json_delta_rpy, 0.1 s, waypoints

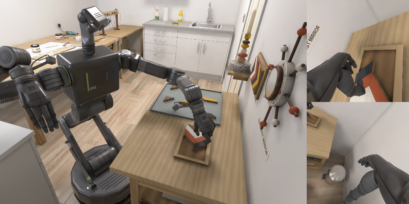R 333 -341 257, 0 0 -100, 100 0 0, 96, tips 15 -12 123, 21 106 124, 4 106 125, -13 107 122, -28 104 102. L 663 179 48, 3 13 -99, -94 35 1, 22, tips 17 -21 107, 17 -72 108, 7 -44 71, -10 -42 62, -22 -39 56. Base. Camera 964 -464 663, -59 61 -53, 71 71 2

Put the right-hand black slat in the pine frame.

{"right": {"position": {"x": 0.3, "y": 0.2, "z": 0.2}, "rotation": {"roll": -0.1, "pitch": -0.1, "yaw": 0.0}}, "left": {"position": {"x": -26.7, "y": 55.6, "z": 13.3}, "rotation": {"roll": 0.5, "pitch": -0.3, "yaw": -10.2}, "thumb": {"thumb_x": 0.0, "thumb_y": -1.0, "thumb_z": 0.0}, "index": {"index_x": 0.0, "index_y": -0.1, "index_z": -0.1}, "middle": {"middle_x": 0.0, "middle_y": 0.3, "middle_z": 2.9}, "ring": {"ring_x": 0.0, "ring_y": 0.1, "ring_z": 2.8}, "little": {"little_x": 0.0, "little_y": 0.0, "little_z": 2.0}}, "base": {"forward": -0.3, "left": -1.0, "turn_left": 0.0}}
